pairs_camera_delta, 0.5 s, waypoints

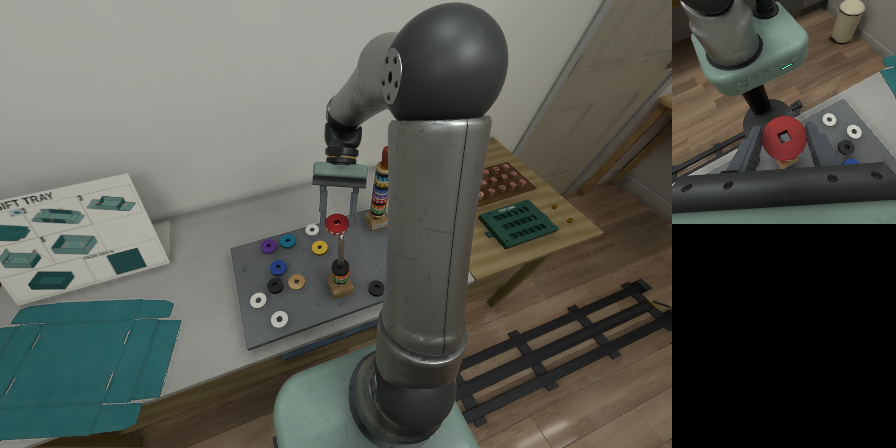R 3 -7 621, -7 99 14, -100 -7 5, 50. Base. Head -19 52. Camera 818, 0 -61 -79

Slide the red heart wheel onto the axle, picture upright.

position x=+9 y=+5 z=-1 rotation rx=+0.0 ry=-0.7 rz=-1.3 grip=-10 | base forward=+0 left=+0 turn_left=+0.0 | head pan=-0.2 tilt=-0.1
